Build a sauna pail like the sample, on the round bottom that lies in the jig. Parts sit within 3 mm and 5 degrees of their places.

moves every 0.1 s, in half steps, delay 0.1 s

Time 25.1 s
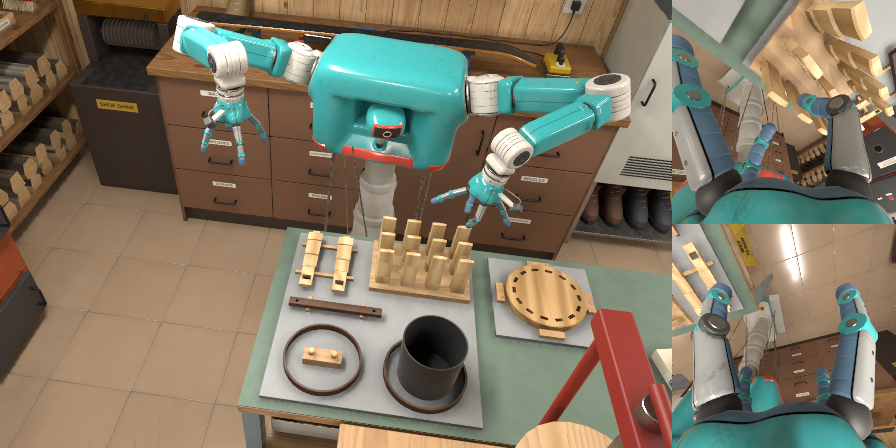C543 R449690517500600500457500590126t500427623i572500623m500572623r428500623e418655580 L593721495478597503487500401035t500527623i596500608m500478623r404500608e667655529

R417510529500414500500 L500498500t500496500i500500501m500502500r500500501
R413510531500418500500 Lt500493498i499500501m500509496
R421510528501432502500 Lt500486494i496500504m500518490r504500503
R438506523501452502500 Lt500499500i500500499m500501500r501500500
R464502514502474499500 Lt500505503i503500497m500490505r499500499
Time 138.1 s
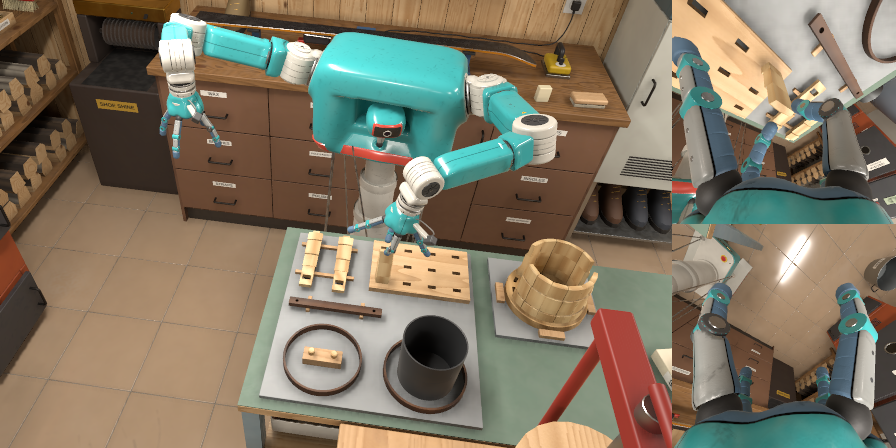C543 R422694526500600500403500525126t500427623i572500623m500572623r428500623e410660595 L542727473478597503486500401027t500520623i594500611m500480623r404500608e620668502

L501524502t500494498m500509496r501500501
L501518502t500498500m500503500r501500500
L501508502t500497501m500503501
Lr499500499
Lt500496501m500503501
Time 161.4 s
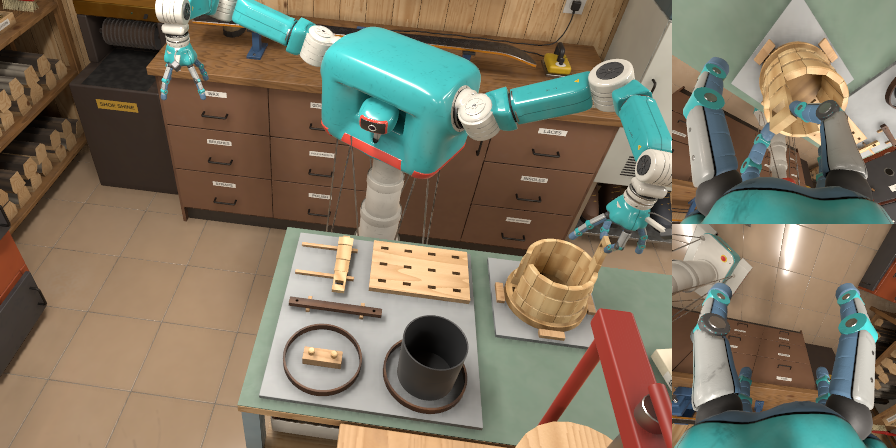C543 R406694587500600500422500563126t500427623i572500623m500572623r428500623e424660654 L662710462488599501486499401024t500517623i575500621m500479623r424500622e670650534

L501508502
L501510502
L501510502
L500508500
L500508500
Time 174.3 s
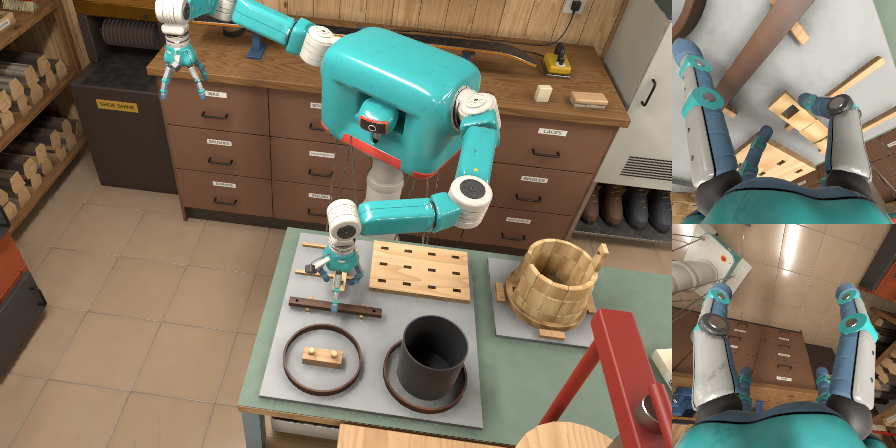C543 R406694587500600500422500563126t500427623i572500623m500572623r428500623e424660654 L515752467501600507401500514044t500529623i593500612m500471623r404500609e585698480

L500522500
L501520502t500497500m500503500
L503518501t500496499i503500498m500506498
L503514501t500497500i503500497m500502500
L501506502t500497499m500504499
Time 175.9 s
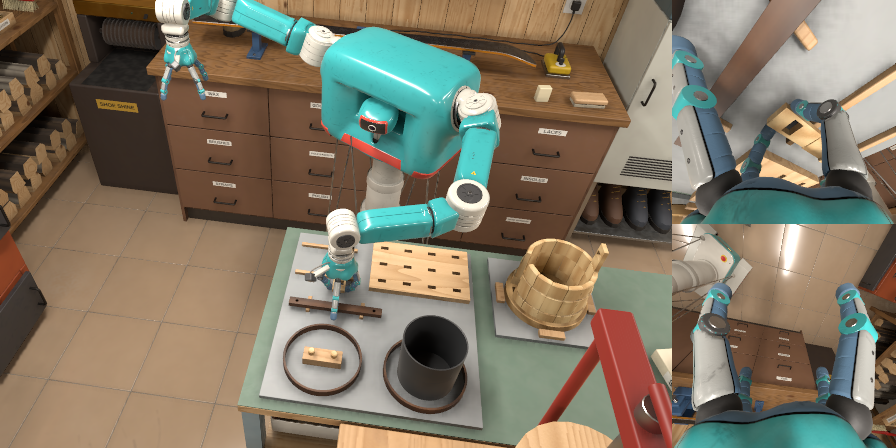C543 R406694587500600500422500563126t500427623i572500623m500572623r428500623e424660654 L514758467501600507401500514027t500519623i594500610m500479623r407500611e585701481

L502442512i495500504r505500504
L505428518i495500504r506500504
L506422526
L505424536
L505426541i500500499r503500502
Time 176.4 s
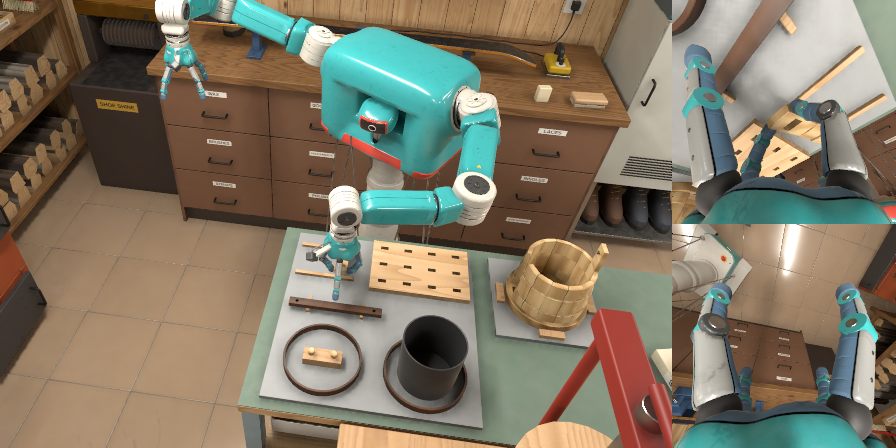C543 R406694587500600500422500563126t500427623i572500623m500572623r428500623e424660654 L515743471501600507401500514027t500519624i587500616m500479623r414500616e587694479

L507432547
L509436552i499500500
L508442561i497500502
L508448566500502500500
Re499500498 L509448563e503456501
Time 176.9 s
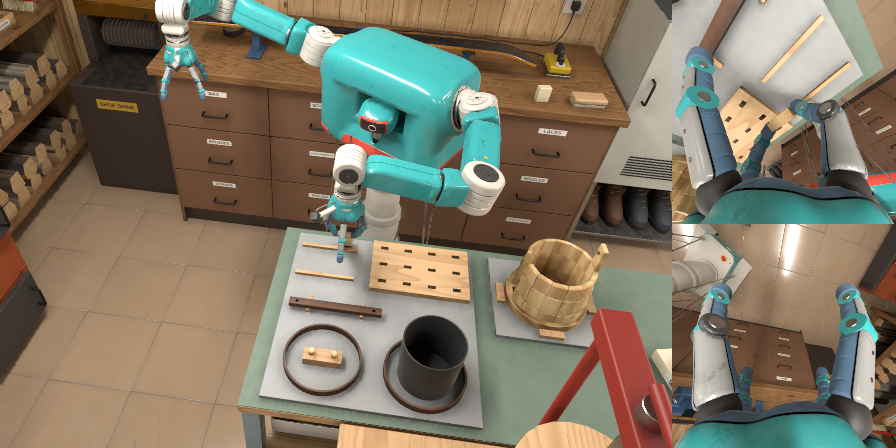C543 R406694587500600500422500563126t500427623i572500623m500572623r428500623e424660654 L517725484501600507401500514027t500519624i585500617m500479623r417500618e588686479

L509442558e503448503
L508434548e502446506
L504430533e499442509
L503438520
L503456514
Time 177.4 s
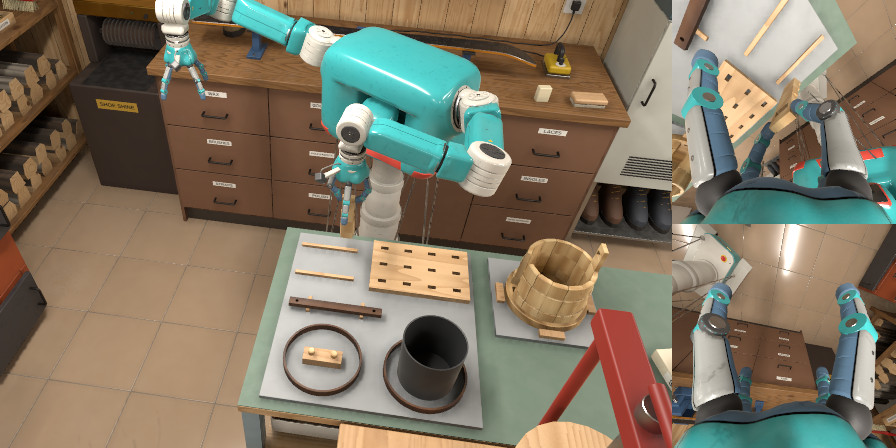C543 R406694587500600500422500563126t500427623i572500623m500572623r428500623e424660654 L519710498501600506401500514027t500519624i583500618m500479623r417500618e588672480

L501474508
L501486504
L501494502
hold
hold
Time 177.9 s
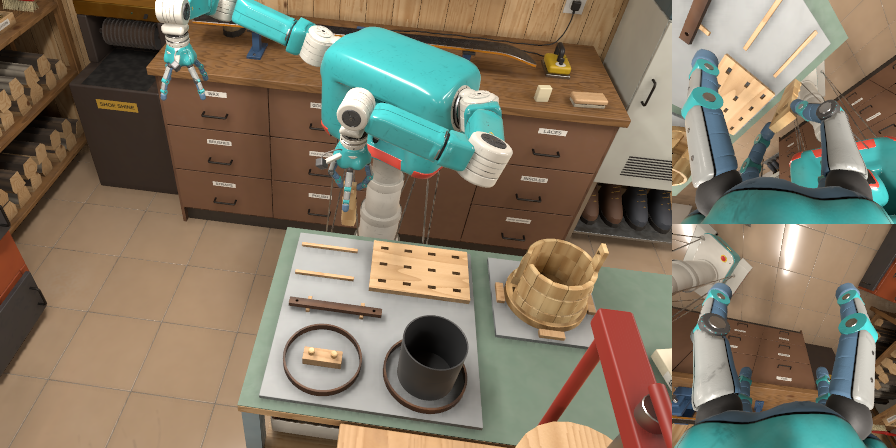C543 R406694587500600500422500563126t500427623i572500623m500572623r428500623e424660654 L519703500501600507401500514027t500519624i583500618m500479623r417500618e588668481

hold
L503494501t500487494i501500499m500517492r499500499
L506488500501498502500t500478487m500529482e511482502
L518480495501496502500t500472481i498500501m500538472r502500501e525468503
L532478490498492501500i495500503r505500503
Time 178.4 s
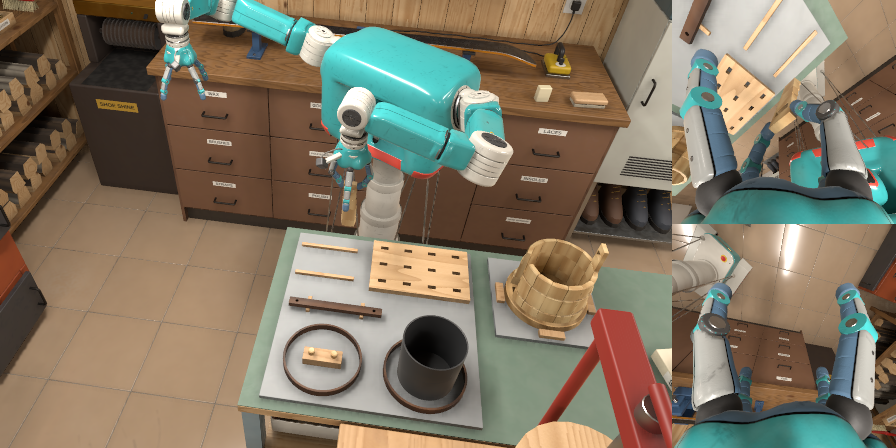C543 R406694587500600500422500563126t500427623i572500623m500572623r428500623e424660654 L519703499501600507401500514025t500518623i583500618m500479623r417500618e589667481

L558482482497484499500m500538472r506500503
L578486475496474500500i495500503r505500503
L597492469494464500500i496500502r504500502
L609498467494456500500
L612500468493450498500
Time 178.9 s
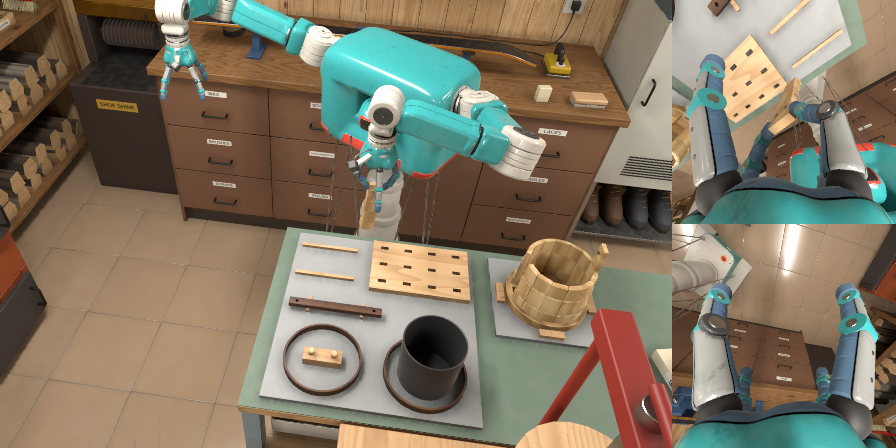C543 R406694587500600500422500563126t500427623i572500623m500572623r428500623e424660654 L536699493499600503400500494024t500517622i577500621m500479623r423500621e607663481

L613500470492446497500
L613502470492440497500
L615502469492436495500
L615502469492434495500
L612502468493434492500
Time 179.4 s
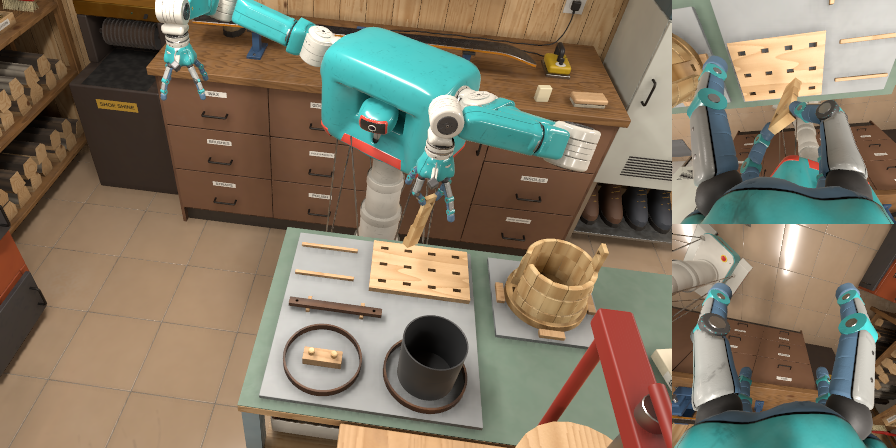C543 R406694587500600500422500563126t500427623i572500623m500572623r428500623e424660654 L567700484502600496417499444024t500517622i576500622m500479623r424500622e638662489

L611502466495434491500
L611504464495436491500
L610506462495444491500
L609508465495452493500
L603510472498464494500
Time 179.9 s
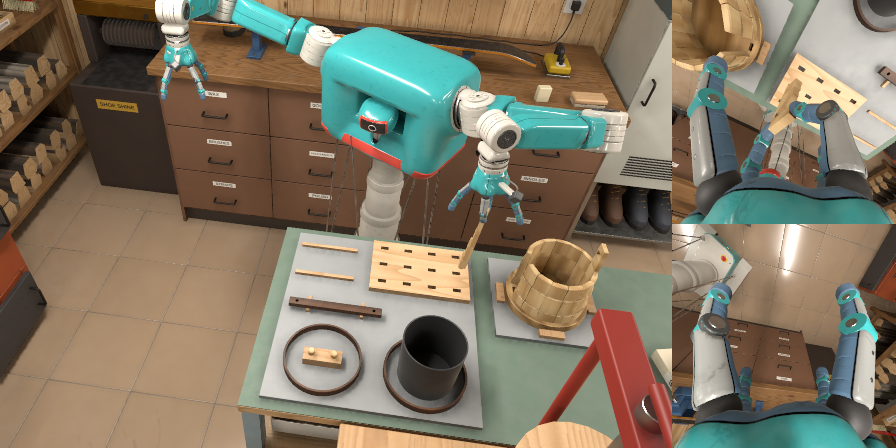C543 R406694587500600500422500563126t500427623i572500623m500572623r428500623e424660654 L598702474512599495464499407024t500517622i576500622m500479623r424500622e658661504

L594510477498474494500
L575508482499486496500
L558508489499494498500
L535504495
L516502498
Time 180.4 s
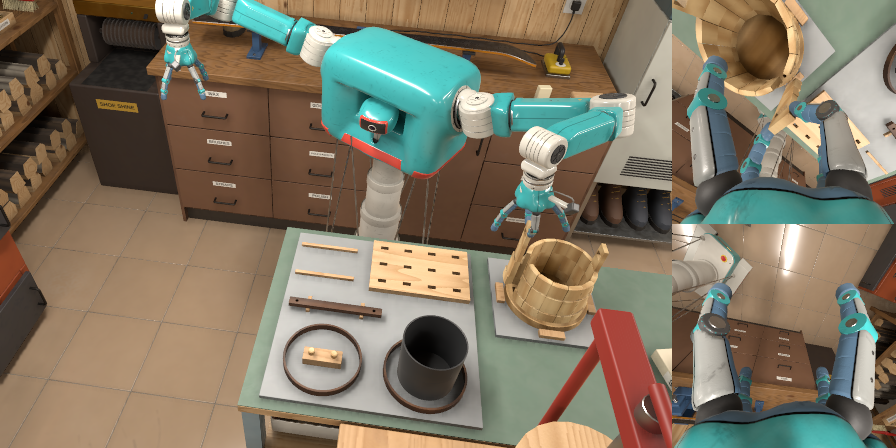C543 R406694587500600500422500563126t500427623i572500623m500572623r428500623e424660654 L620706468516599496485499401024t500517622i576500622m500479623r424500622e667660517

L506500500
hold
hold
hold
L500496500
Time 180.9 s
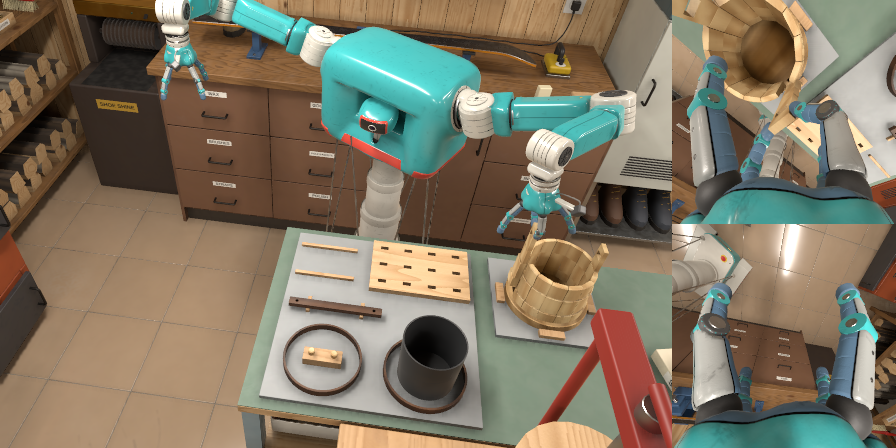C543 R406694587500600500422500563126t500427623i572500623m500572623r428500623e424660654 L623706468516599496485499401024t500517622i576500622m500479623r424500622e668659519

hold
hold
hold
L505502502500498500500
L511506500t500475483i499500500m500539471r501500500
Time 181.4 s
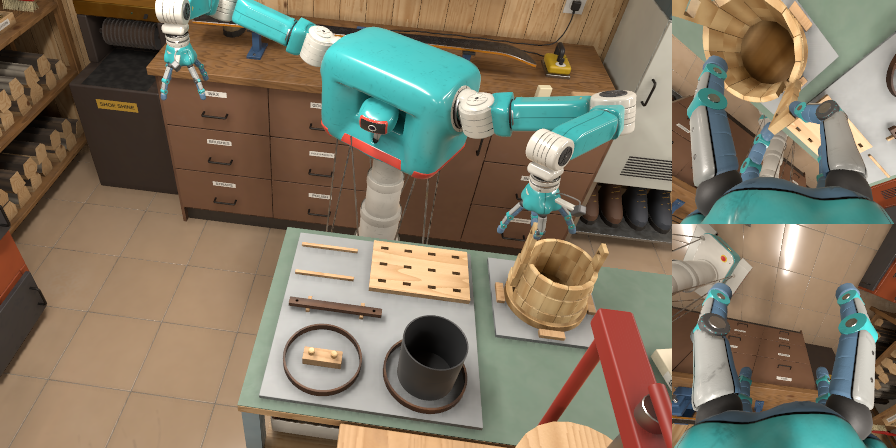C543 R406694587500600500422500563126t500427623i572500623m500572623r428500623e424660654 L623706468516599496485499401024t500517622i576500622m500479623r424500622e668659519

L513510499
L513510499
L511510500502498499500
L511508500
L506504500
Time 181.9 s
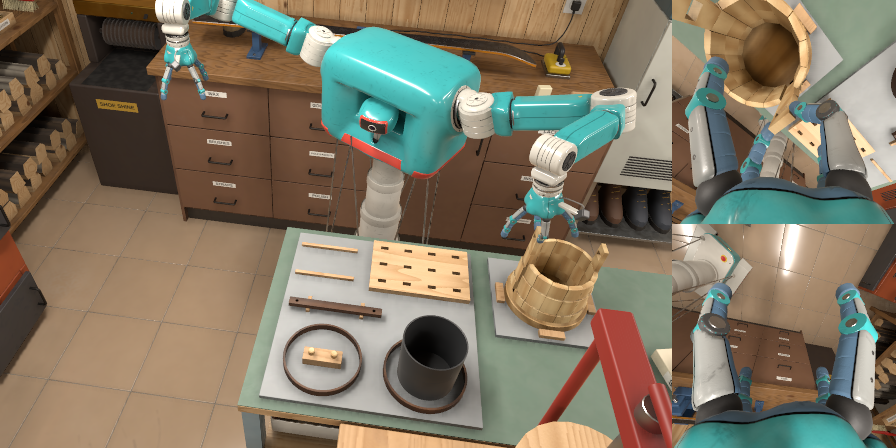C543 R406694587500600500422500563126t500427623i572500623m500572623r428500623e424660654 L625709468516599497487499401024t500517622i575500622m500479623r425500622e669659520

hold
hold
hold
hold
L501500502
L501504502
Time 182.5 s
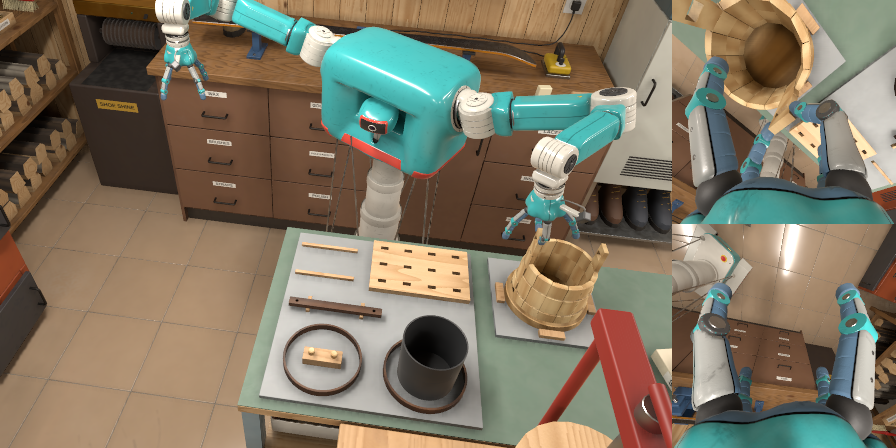C543 R406694587500600500422500563126t500427623i572500623m500572623r428500623e424660654 L626710468516599498487500401024t500517622i575500622m500479623r425500622e669659521

L502508499
L502510499
L501510502
L501508502
L501508502
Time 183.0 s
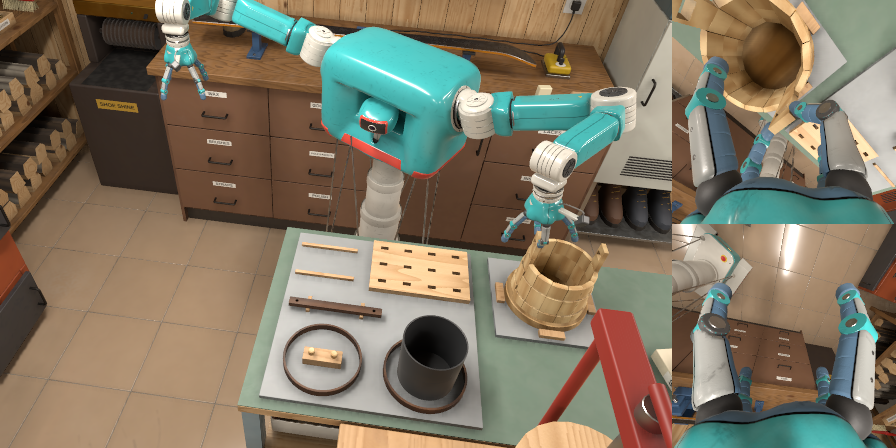C543 R406694587500600500422500563126t500427623i572500623m500572623r428500623e424660654 L626713467516599498487500401024t500517622i575500622m500479623r425500622e669659521

L501510502
L500510500
L502508499
hold
L501498502
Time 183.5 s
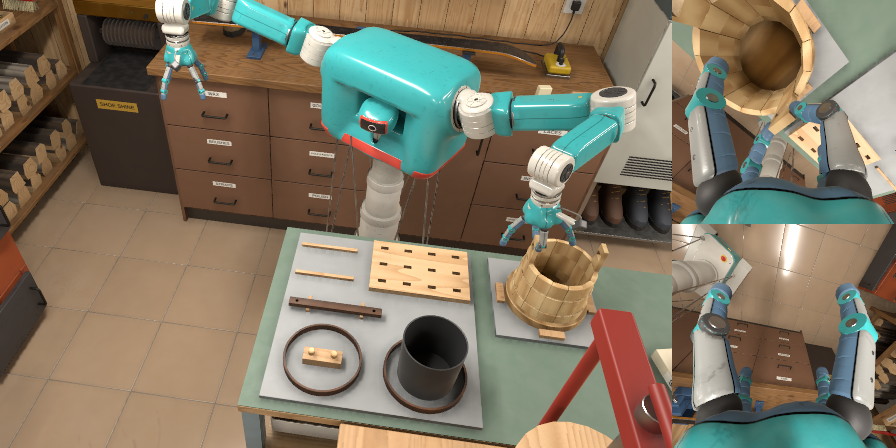C543 R406694587500600500422500563126t500427623i572500623m500572623r428500623e424660654 L626716467516599497487500401024t500517622i575500622m500479623r425500622e669659521

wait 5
Lt500477486m500536474
Lt500479487m500533478
Lt500496500i499500501m500517495r501500501
Lt500526507m500486505
Lt500547503i498500501m500460504r502500501
Lt500544499i498500501m500450500
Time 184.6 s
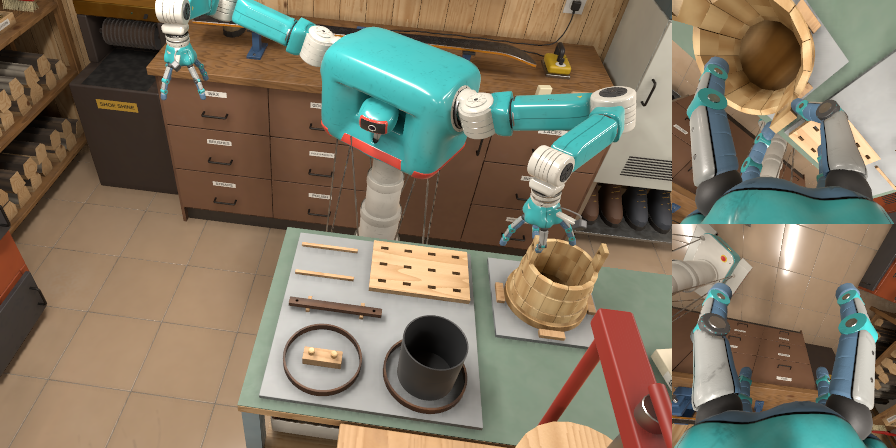C543 R406694587500600500422500563126t500427623i572500623m500572623r428500623e424660654 L626715468516599498487500401030t500523626i575500622m500480624r425500622e669659520

Lt500527496
Lt500515496m500479495
Lt500509497
hold
L502488499
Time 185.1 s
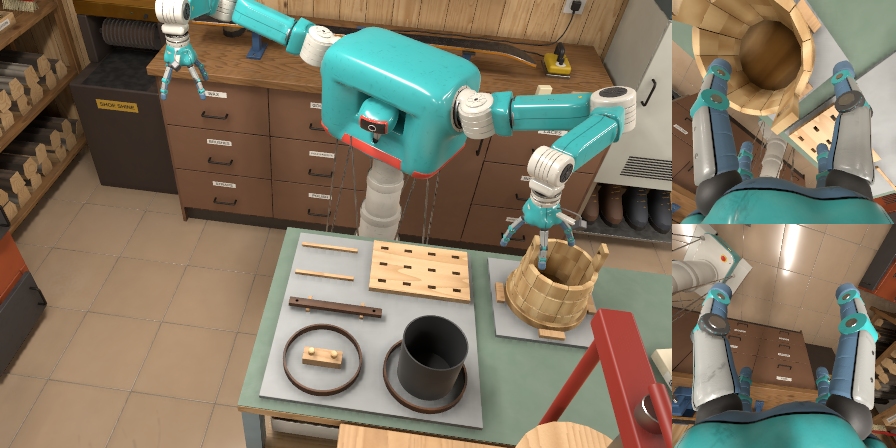C543 R406694587500600500422500563126t500427623i572500623m500572623r428500623e424660654 L626716468516599498487500401126t500572624i573500623m500429624r427500623e669659521

L501472502t500500499
L488456502499502503500t500499500
L467448504498504505500
L435460503495508508500
L401480505492512514500
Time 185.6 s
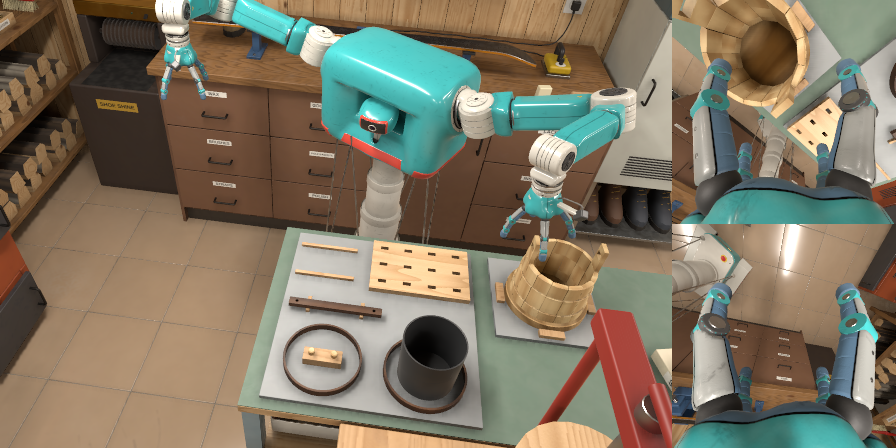C543 R406694587500600500422500563126t500427623i572500623m500572623r428500623e424660654 L623708468514599496486498401126t500573623i573500623m500428624r427500623e668659519

L383494506493516515500
L379498508492516518500
L379498508491518521500
L379496508491520523500
L379496508492522524500
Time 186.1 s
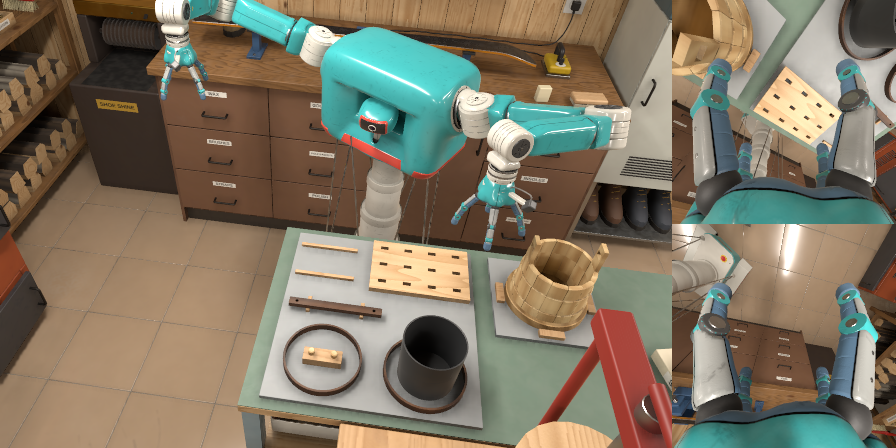C543 R406694587500600500422500563126t500427623i572500623m500572623r428500623e424660654 L592705469499599488473488405126t500573623i573500623m500428624r427500623e659662505

L381496507493522526500
L381498507493522526500e447508456
L380498505494522528500
L380496505494524528500
L383498506495524527500
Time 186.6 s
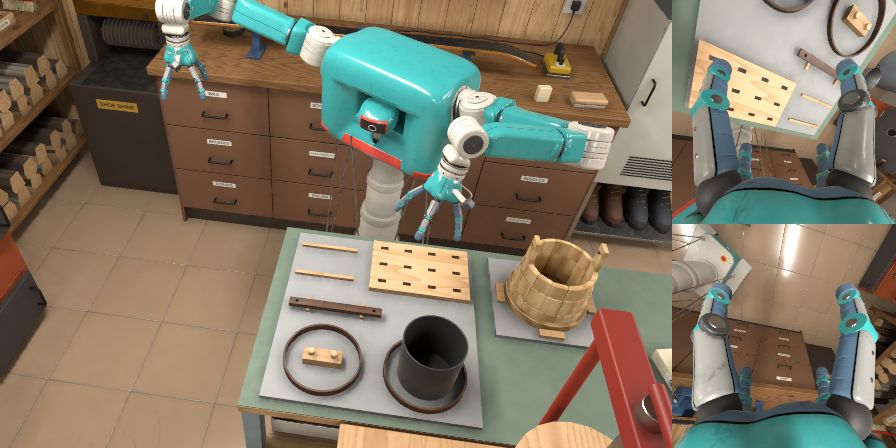C543 R406694587500600500422500563126t500427623i572500623m500572623r428500623e424660654 L558705471473595484458473413126t500573623i573500623m500428624r427500623e644665491

L383498506498522529500
L383496506498522529500
L380496505499522526500
L380498505500520523500
L380498505500518523500e418524480
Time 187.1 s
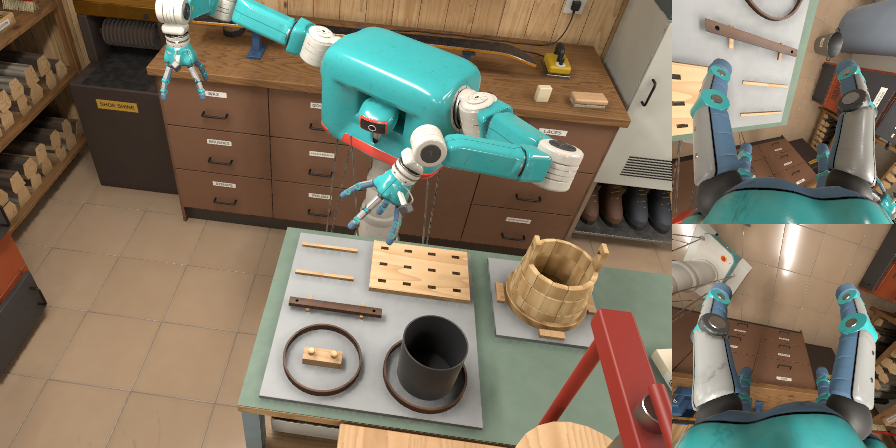C543 R406694587500600500422500563126t500427623i572500623m500572623r428500623e424660654 L525704472447584491449460424126t500573623i573500623m500428624r427500623e624672481

L380498505502516523500
L385496507503516518500
L391496507502514516500
L412498506501508513500
L439500504501504508500
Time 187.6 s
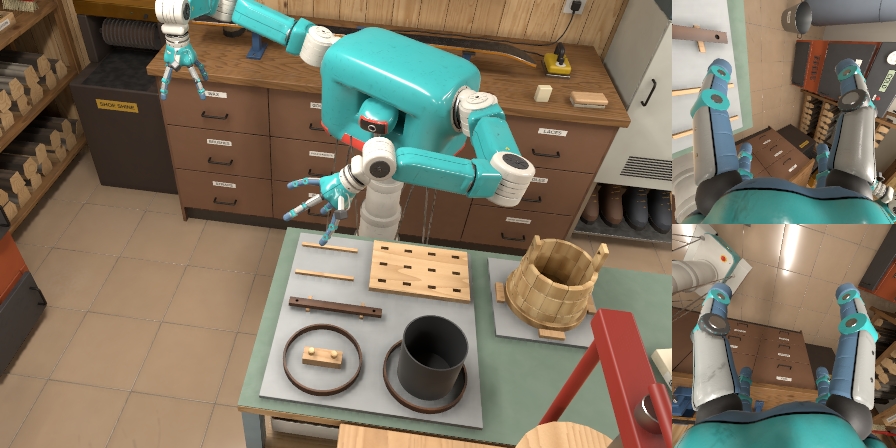C543 R406694587500600500422500563126t500427623i572500623m500572623r428500623e424660654 L492704474432573503445452431126t500573623i573500623m500428624r427500623e599679478

L469500503
L490498502
hold
hold
hold
hold
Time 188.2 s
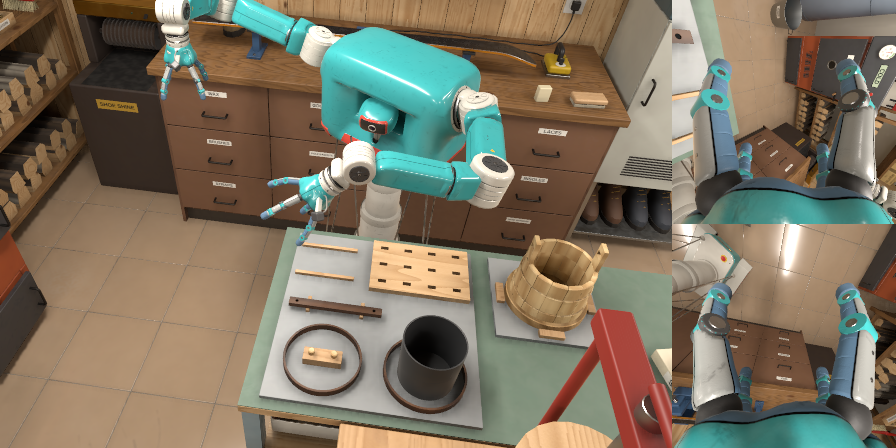C543 R406694587500600500422500563126t500427623i572500623m500572623r428500623e424660654 L483704474430571504446450432126t500573623i573500623m500428624r427500623e592680478

B500500501
B497500508
B493500521
R505496502 L506496504 B489500536
L508494503 B486501548
R502496499 B482502559
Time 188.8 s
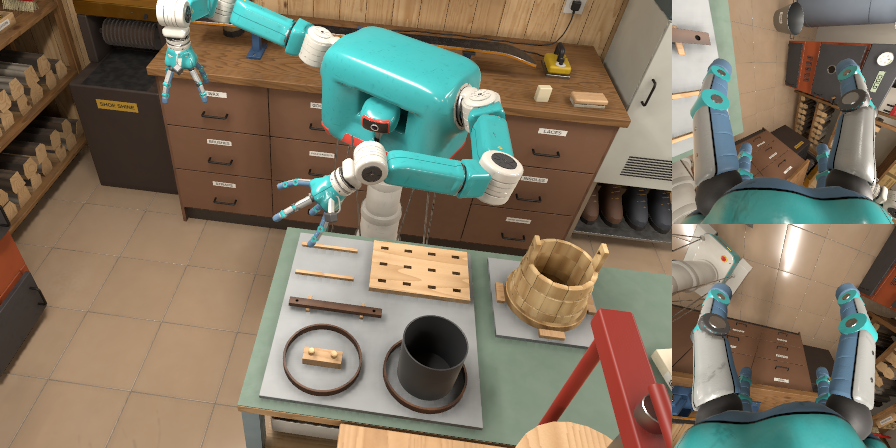C543 R409694581500600500419500559126t500427623i572500623m500572623r428500623e422660650 L491704473430571501449450429126t500573623i573500623m500428624r427500623e600680483

R499498498 B479503570
L502498499 B478504581
R502498499 B478506589
B478507594
B478509595
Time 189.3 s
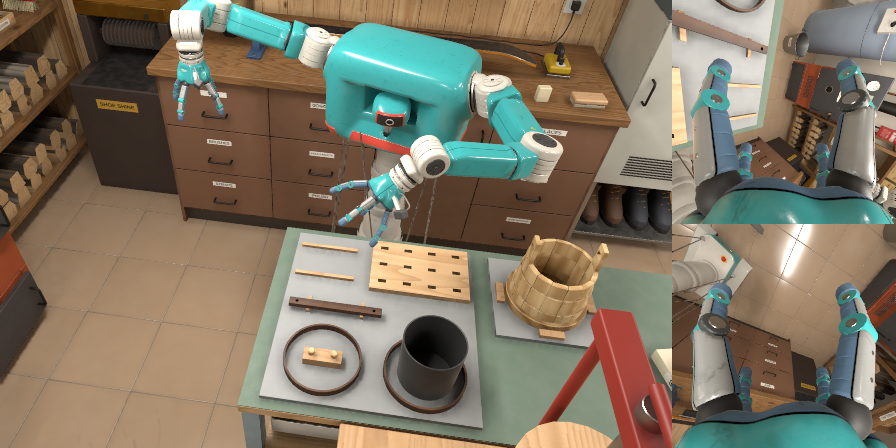C543 R421694562500600500409500541126t500427623i572500623m500572623r428500623e420660632 L524704473431571486465450421126t500573623i573500623m500428624r427500623e628680504

R500498500 B479511591
B481513582
B483515571
B487517557
R499498503 L498498501 B492519541
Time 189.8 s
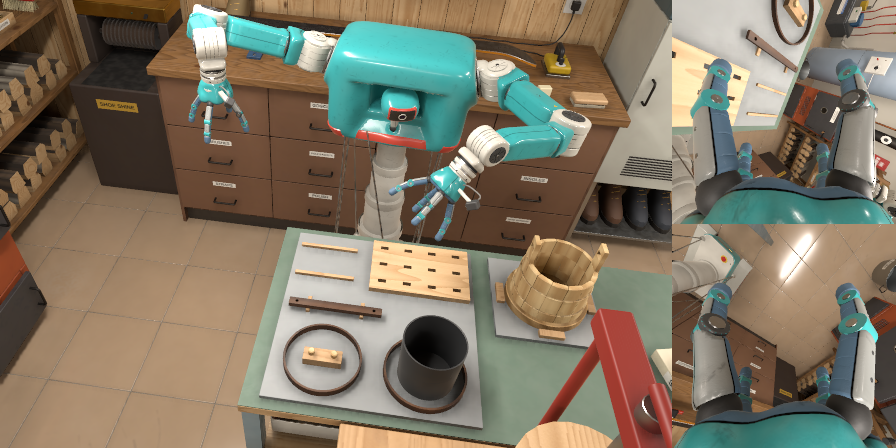C543 R438694541500600500402500520126t500427623i572500623m500572623r428500623e422660609 L558704477435571472483450415126t500573623i573500623m500428624r427500623e652681531

R498498501
L497500499
R496498506 L495496504
L498494507498502501500
L501496502
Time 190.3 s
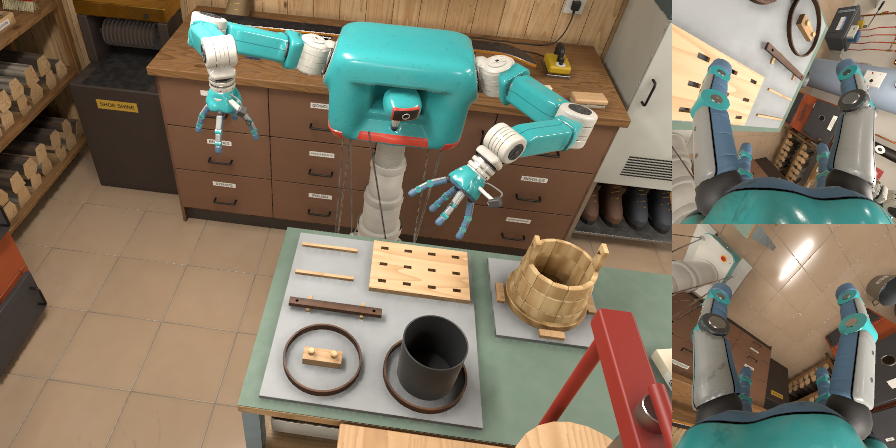C543 R443694535500600501401500513126t500427623i572500623m500572623r428500623e423660601 L567704478437571467489450414126t500573623i573500623m500428624r427500623e658681538

hold
R500498500
hold
hold
hold
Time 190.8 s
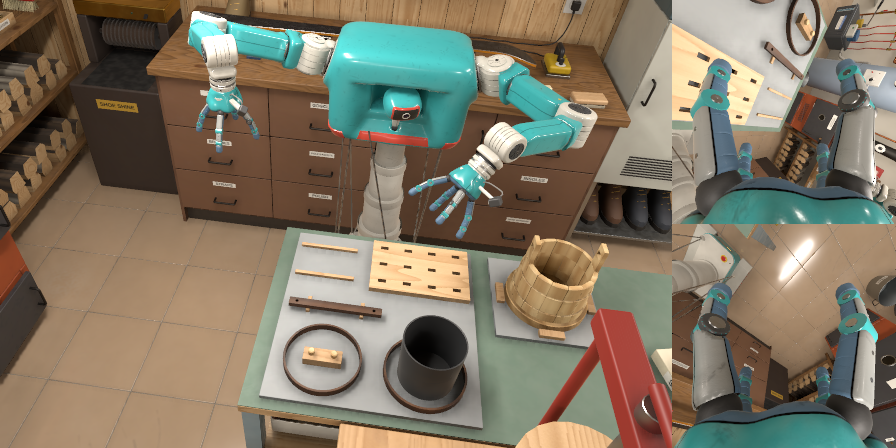C543 R443694535500600500401500513126t500427623i572500623m500572623r428500623e423660601 L567704478437571467488450414126t500573623i573500623m500428624r427500623e658681539

B504500502
B515500510
B530501521
R505502492 B542501526
B550499520
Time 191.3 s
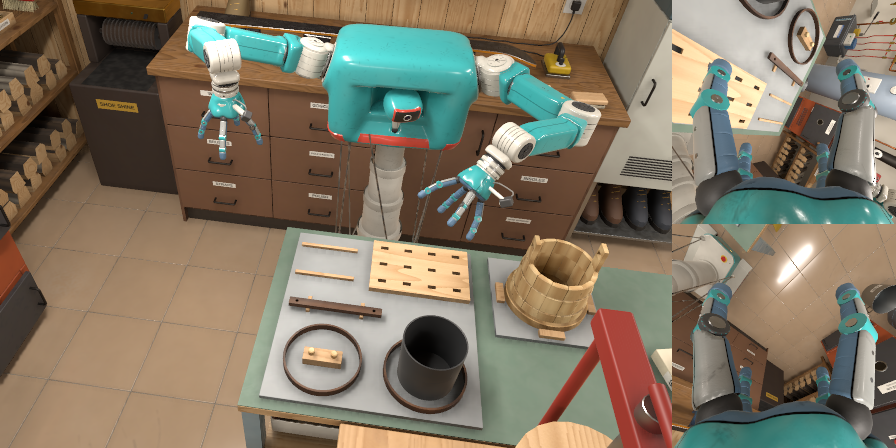C543 R448693523500600500400500508126t500427623i572500623m500572623r428500623e424660587 L575703473439570463493449414126t500573623i573500623m500428624r427500623e663681537

B553499528
R498496505 L500494504 B551501529
B543502524
B530503512
L495494508 B515504496
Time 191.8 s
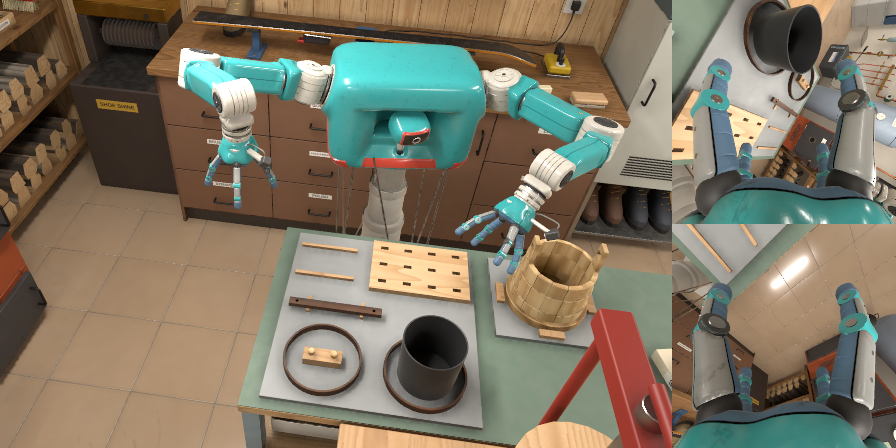C543 R460694481500600501400500495126t500427623i572500623m500572623r428500623e428660544 L592705448444571457504450413126t500573623i573500623m500428624r427500623e670681524

R495492515
hold
hold
hold
hold
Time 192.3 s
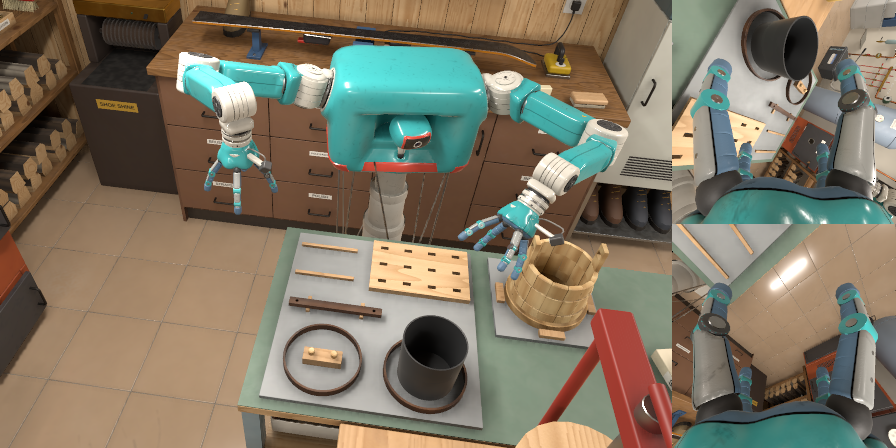C543 R459694480500600500400500496126t500427623i572500623m500572623r428500623e427660542 L590704445443570457503450414126t500573623i573500623m500428624r427500623e670681519

hold
hold
hold
hold
R509490495499500498500t500502500i498500500m500498500r502500500 L499492503t500498500i497500500m500502500r503500500 B500500500
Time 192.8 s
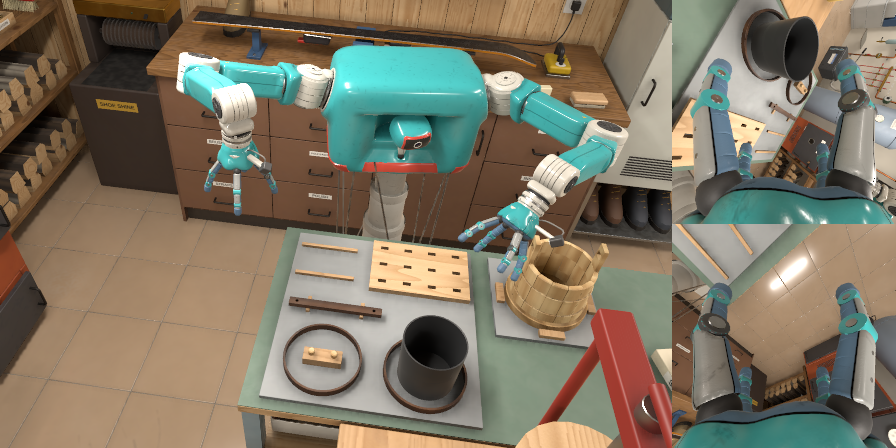C543 R459694479500600500400500496126t500427623i572500623m500572623r428500623e427660542 L590704445443571457503450413126t500573623i573500623m500428624r427500623e670681519

R525484486495498493500t500511500i489500500m500489500r511500500 L500486504t500489500i489500500m500511500r512500500
R551496466491496486500t500512500i488500500m500488500r512500500 L501478502t500488500i488500500m500511500r512500500
R574514446485496478500t500510499i490500499m500490499r511500499 L500474500t500490499i489500499m500510499r511500499
R587522437480494469500t500507499i492500499m500492499r508500499 L495470493t500493500i496500500m500508499r504500500
R589522436476492464500t500506500i496500500m500496500r504500500 L491470486499500503500t500494500i496500500m500503500r505500500
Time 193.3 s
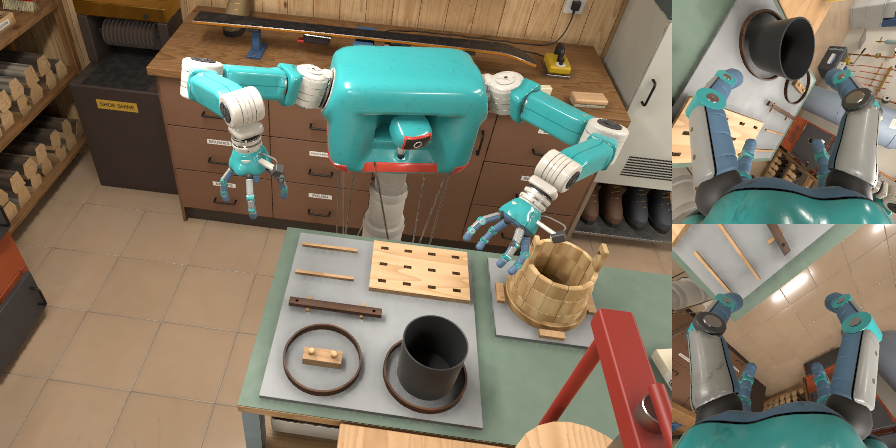C543 R469694472510599494401510494107t500440623i560500623m500560623r440500623e431661536 L590701445443570457503450414107t500560623i560500623m500439624r440500623e669679519

R589522436472490461500t500500501i495500501m500495501r505500501 L484476476497500503500t500498500i499500500r502500500
R589522436471490458500t500508502i479500500m500479500r521500500 L478484465496500506500t500498501i485500500m500512500r515500500
R588524434470490456500t500501500i499500500m500499500r501500500 L474488459494500507500t500502500i497500500m500503500r502500500
R588524434468490455500t500504500i495500500m500495500r504500500e510548475 L474490459494502507500t500496500i493500500m500507500r508500500
R591524435467490453500t500498499i509500499m500509499r491500499 L475490458494502507500t500499499i504500499m500496499r495500500
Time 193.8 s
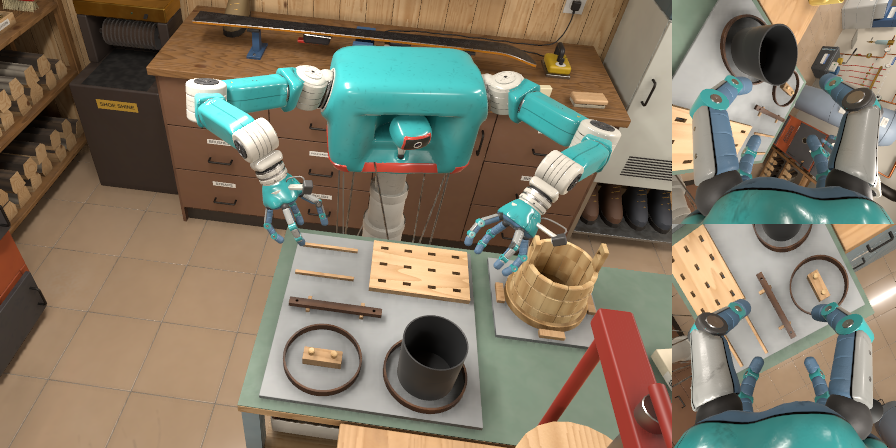C543 R495700453546585474412542479085t500448624i546500624m500546624r455500624e434671528 L585696436441567455505448415093t500556624i550500624m500449624r450500623e662678515

R591524435467488453500 L475490458495500508500i504500500
R591526435468488455500 L475488458493500509500m500496500
R591526435470490456500r497500500 L476490460494500507500i502500500
R593524435474492459500 L478494465496500506500
R592524433475492462500 L480500471496500506500
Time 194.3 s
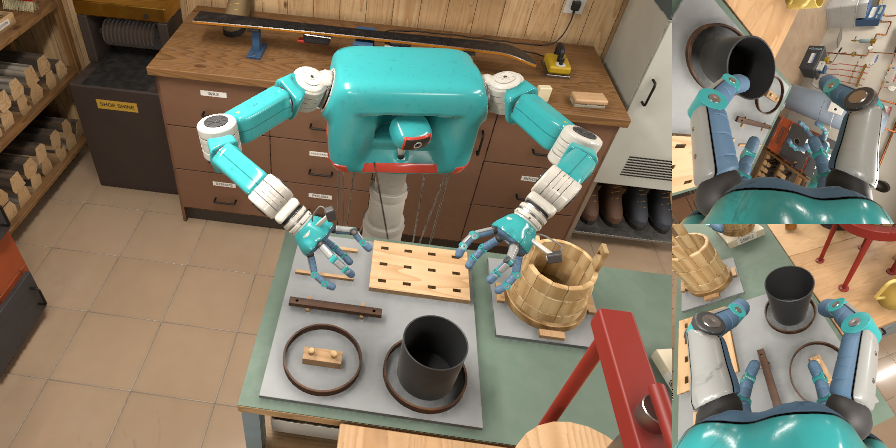C543 R521707435579547461439566455095t500446623i554500623m500554623r446500623e443691518 L578693424436560453507444418096t500555623i554500623m500445623r446500623e649680510

R589524436477494468500 L488510481
R583526443481494473500 L495516491
R556532466487496483500 L499514498
R525536488493498492500 L499510503498500501500
R504522499
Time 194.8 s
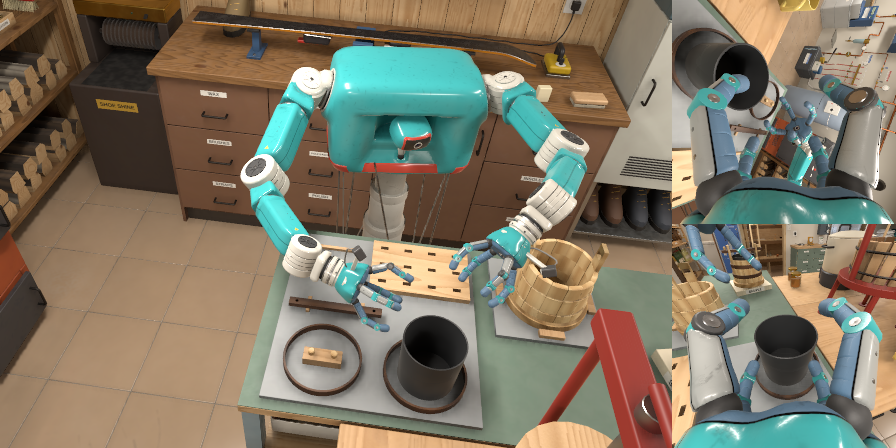C543 R543714419591516461462571440095t500446623i554500623m500554623r445500623e469710508 L576696419434558452509442419096t500554623i554500623m500445623r446500623e642682509

R501506502497500499500
L503498501
hold
hold
hold
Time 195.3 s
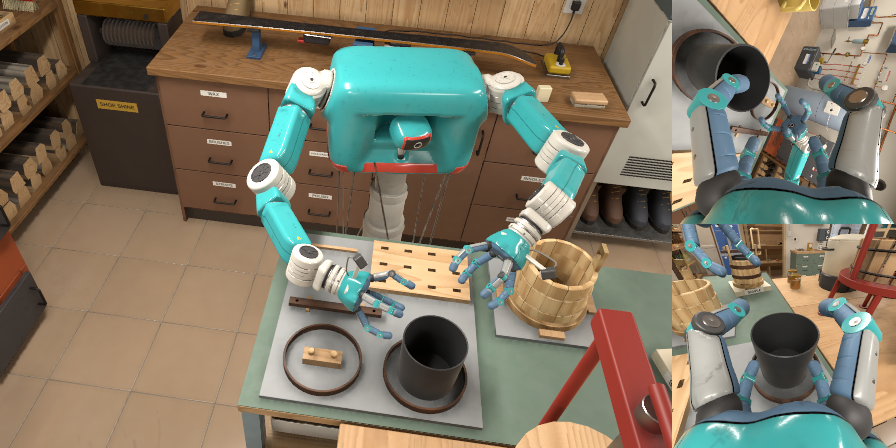C543 R544718418591514461463570439095t500446623i554500623m500554623r445500623e472712508 L575697419434557451509442419096t500554623i554500623m500445623r446500623e643683509

hold
L499496503e502492499
Re500498500 Le503476503
L500494504e508466505
Le506466504
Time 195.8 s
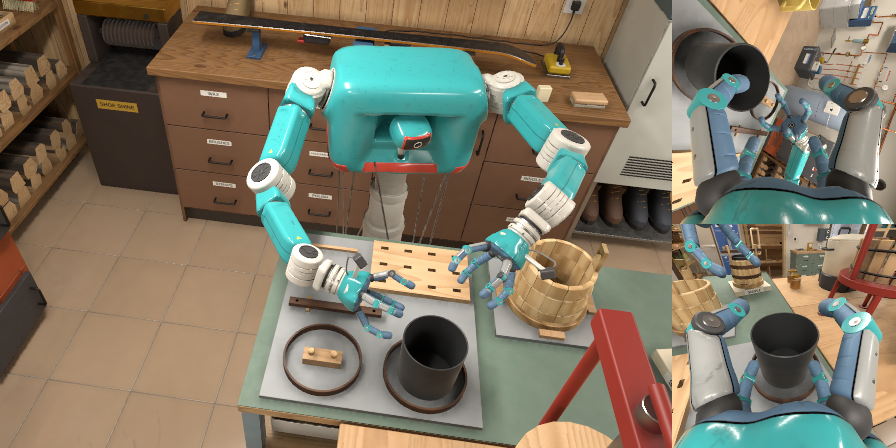C543 R544718418591514461463570439095t500446623i554500623m500554623r445500623e472712508 L575698419434557452509442419096t500554623i554500623m500445623r446500623e643680509

L499496503e500466504
Le494466502
L499494503e495468504
Le493468505
Le491472504
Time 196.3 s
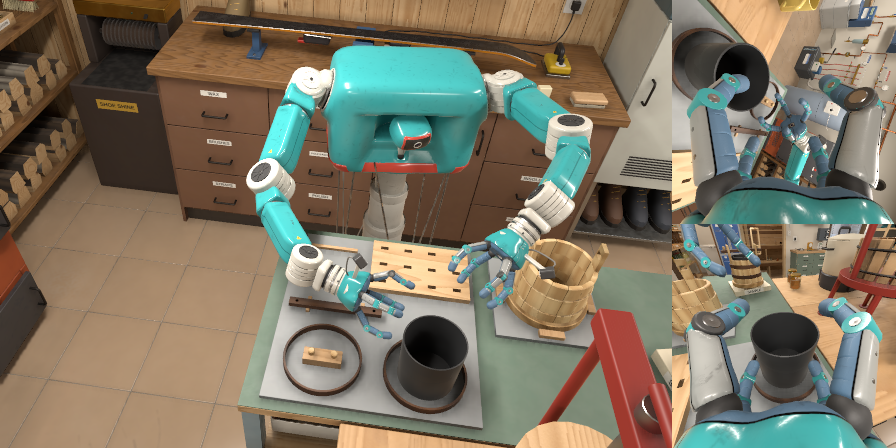C543 R544718418591514461463570439095t500446623i554500623m500554623r445500623e472712508 L575697419434557451509442419096t500554623i554500623m500445623r446500623e643671510

Le491474505
L499496503500502500500e487474505
L497496503e482474505
Le482476505
Le484478504
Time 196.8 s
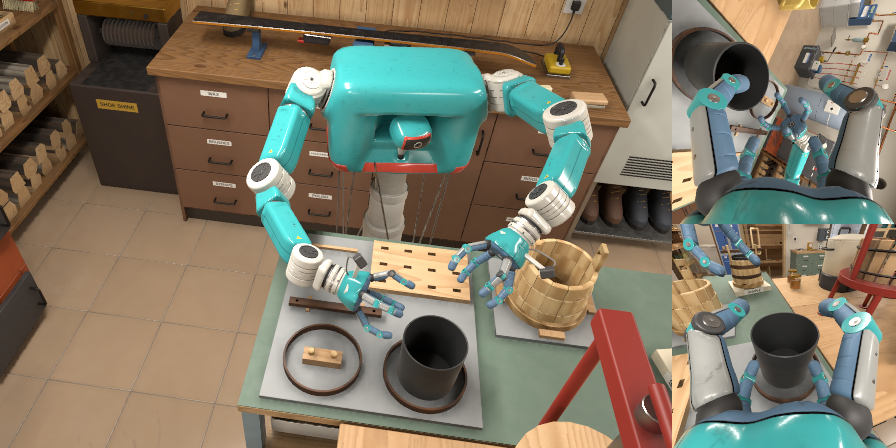C543 R544717418591514461463570439095t500446623i554500623m500554623r445500623e472712508 L575697419434557452509442419096t500554623i554500623m500445623r445500623e640663511

hold
hold
hold
R504500499 L496516501
R507504497 L496538500
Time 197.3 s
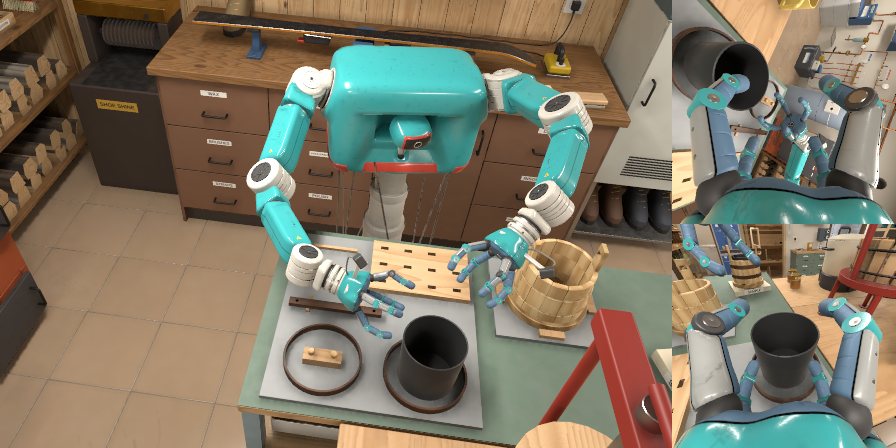C543 R544718418591514461463570439095t500446623i554500623m500554623r445500623e472712508 L575697419434557452509442419096t500554623i554500623m500445623r445500623e638660512

R516510496 L495554498
R518514495 L495560498
R517514494 L495564498
R513508495 L495564498
R514504497 L495562498
